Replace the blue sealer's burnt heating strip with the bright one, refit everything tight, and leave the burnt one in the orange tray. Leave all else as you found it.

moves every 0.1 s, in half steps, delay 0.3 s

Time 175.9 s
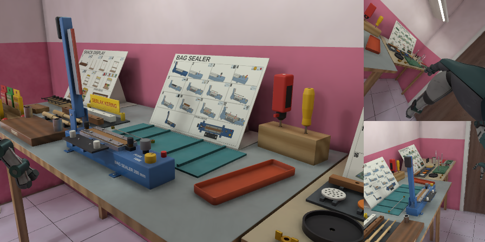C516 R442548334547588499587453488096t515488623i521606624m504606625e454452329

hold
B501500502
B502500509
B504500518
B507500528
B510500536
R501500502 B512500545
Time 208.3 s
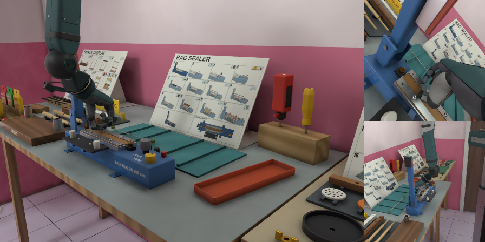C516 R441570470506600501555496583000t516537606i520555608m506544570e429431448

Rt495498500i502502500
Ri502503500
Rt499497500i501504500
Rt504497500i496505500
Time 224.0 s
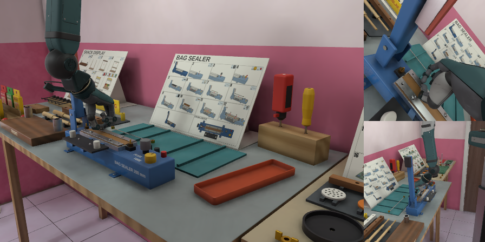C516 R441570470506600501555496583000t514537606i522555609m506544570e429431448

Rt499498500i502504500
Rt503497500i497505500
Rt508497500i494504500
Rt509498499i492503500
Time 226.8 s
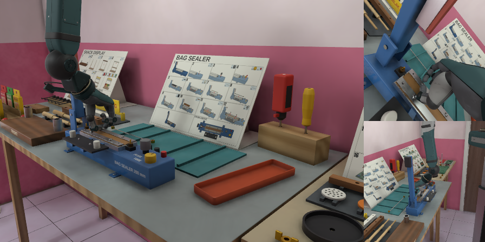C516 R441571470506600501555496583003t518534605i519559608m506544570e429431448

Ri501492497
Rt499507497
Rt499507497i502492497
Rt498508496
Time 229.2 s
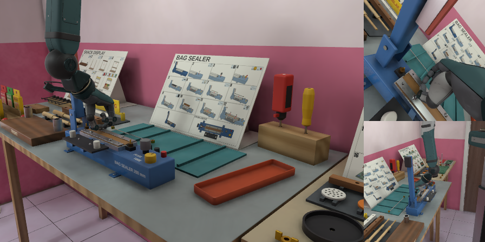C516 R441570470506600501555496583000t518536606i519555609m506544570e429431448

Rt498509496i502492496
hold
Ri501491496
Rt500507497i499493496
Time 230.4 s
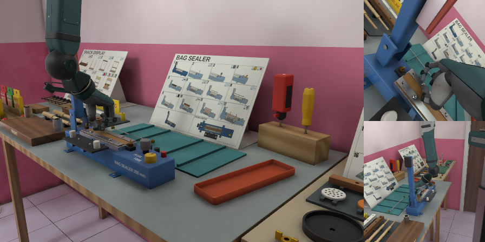C516 R441571470506600501555496583000t509536605i527556608m506544570e429431448

Rt502499501i499501500m500500503
Rt502498501i497502500m500499504
Rt504501501i496498500
Rt502504501i498495500m500500502
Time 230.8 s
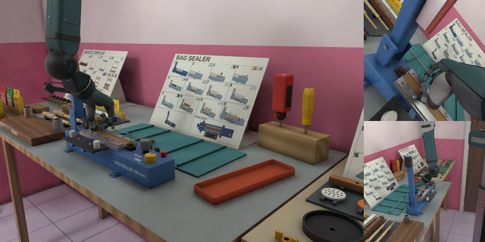C516 R441571470506600501555496583002t514534606i523559608m506544571e429431448

Rt501505500
Ri500494500
Rt500499499i500499499
Rt500501498i500497498m500500499
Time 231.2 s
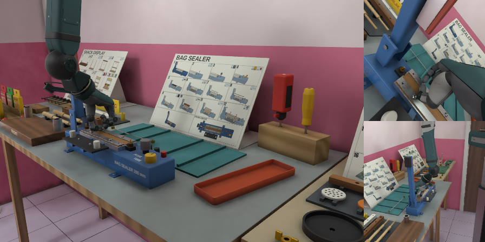C516 R441571470506600501555496583000t517535607i519557608m506543574e429431448

Rt500502498m500500497
Rt501503498i501496498
Rm500500497
Rm500500497
Rt500503499m500500497
Rt500504499i500495498m500500497
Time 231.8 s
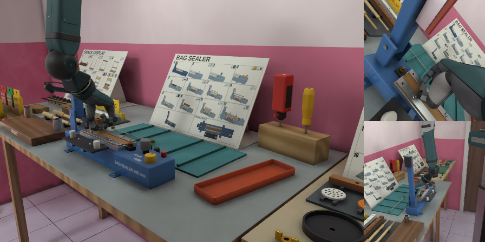C516 R441571470506600501555496583000t518536605i519556608m506544572e429431448

Ri500494497m500500497
hold
Rt500505498i501494496m500500497
hold
Rm500500497
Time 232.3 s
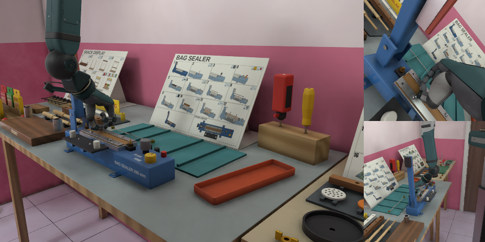C516 R441571470506600501555496583000t518536606i519555608m507544568e429431448

hold
hold
Rm500501499
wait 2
Rt501505498i501496498m500500501
Rt500499500i500503500m500499502
Rt500497500i500505500m500499503
Rm500499503
Rt501497500m500500503
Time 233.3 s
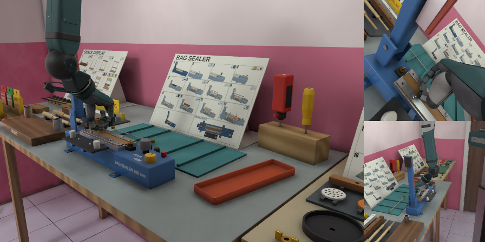C516 R441571470506600501555496583000t518537606i519556608m507545563e429431448

hold
Rm500500502
Rt501502499i500497499
Rt500506498i500493498
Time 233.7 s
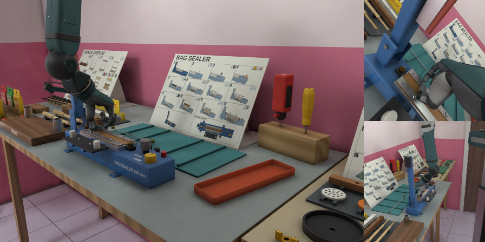C516 R441571470506600501555496583003t518534606i519560608m507544567e429431448

Rt500509497i501490497m500500501
Rt499508498i502491497
hold
Rt498507497
Rt498508497i501492497m500500501
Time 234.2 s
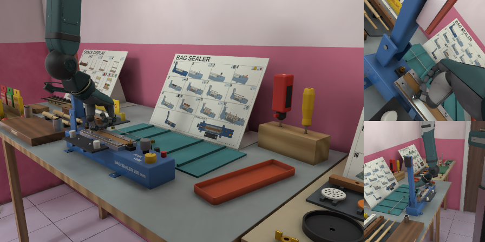C516 R441571470506600501555496583000t519536605i519556607m507543569e429431448

hold
Rt498509497i501492497
hold
Rt498510496i501491496
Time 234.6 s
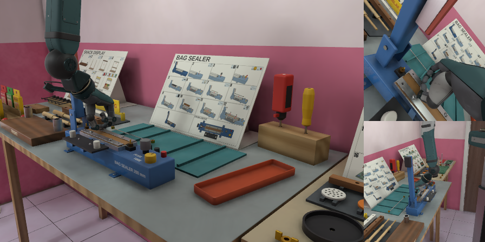C516 R441570470506600501555496583000t517537606i520556608m507544570e429431448

Ri501491496
Rt496503499i503497499
Rt496500499i504500499
Rt495499499i503503500
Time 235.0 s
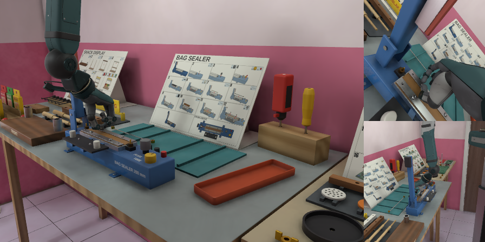C516 R441570470506600501555496583000t514538606i522555609m507544570e429431448

Rt498497499i502504500
Rt503497500i498505501
Rt508496500i493505500
Rt509497500i491504500
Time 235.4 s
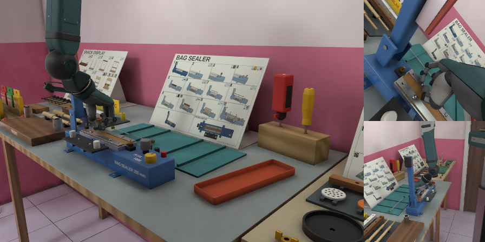C516 R441571470506600501555496583000t508538606i527555608m507544570e429431448

Rt507499500i494500500
Rt504503499i498495499
Rt502508498i501491497
Rt500509498i501490497
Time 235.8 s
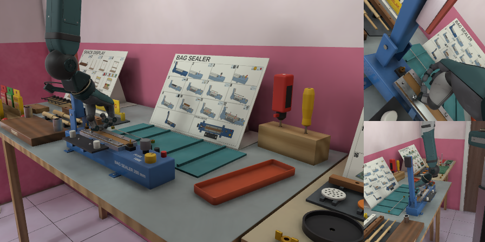C516 R441571470506600501555496583003t516534605i520560608m507544570e429431448

Rt499507498
Ri501492497
Rt498508497i502492496
hold
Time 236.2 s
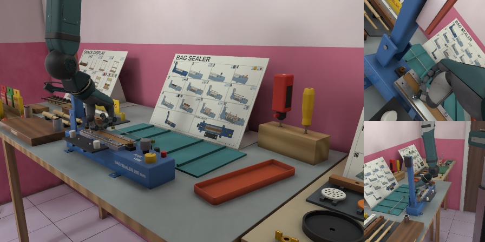C516 R441570470506600501555496583000t518537606i519556608m507544570e429431448

Rt498508497i503492496
Rt498509497
Ri501491496
Rt499509497
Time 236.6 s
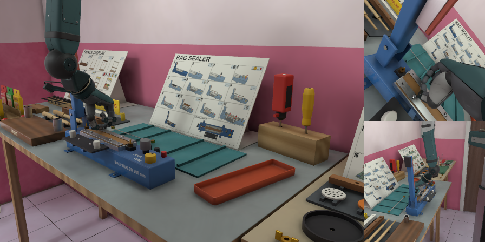C516 R441570470506600501555496583000t516537606i520556609m507544570e429431448

hold
Rt496501499i503499499
Rt494499499i504501499
Rt495498499
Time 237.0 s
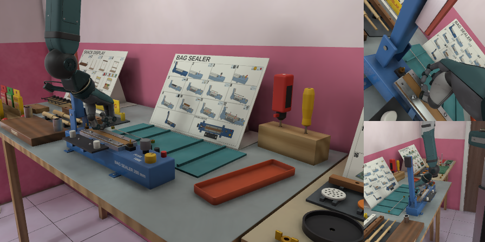C516 R441570470506600501555496583000t513538607i524554609m507544570e429431448

Rt500497500i500504500
Rt506497500i495505500
Rt510497500i492505500
Rt509498500i493502500
